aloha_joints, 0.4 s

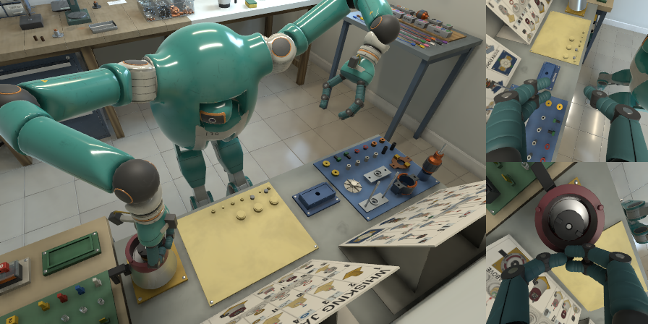R joints 128 85 -99 102 -73 82 69, 511 -312 120, 0 -1 -100, -87 49 -1, 0, tips 0 -9 129, 12 5 129, -12 5 128. L joints 76 125 -39 127 -29 58 -143, 377 243 237, 16 -62 -76, -97 -26 1, 50, tips 0 34 146, 12 -33 147, -12 -33 147. Torso joints 388. Base. Camera 849 -295 709, -61 32 -72, 46 89 1
[1.332, 2.176, -0.681, 2.210, -0.503, 1.021, -2.489, 0.40, 0.000, 0.034, 0.146, 0.012, -0.033, 0.147, -0.012, -0.033, 0.147, 2.231, 1.483, -1.731, 1.776, -1.278, 1.424, 1.212, 0.00, 0.000, -0.009, 0.129, 0.012, 0.005, 0.129, -0.012, 0.005, 0.128, 0.388, 0.000, 0.000, 0.000]

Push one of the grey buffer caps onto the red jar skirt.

[1.331, 2.172, -0.673, 2.210, -0.506, 1.023, -2.481, 0.40, 0.000, 0.035, 0.145, 0.012, -0.033, 0.146, -0.012, -0.033, 0.146, 2.219, 1.487, -1.734, 1.781, -1.283, 1.420, 1.211, 0.00, 0.000, -0.006, 0.128, 0.012, 0.004, 0.129, -0.012, 0.005, 0.130, 0.387, 0.000, 0.000, 0.000]
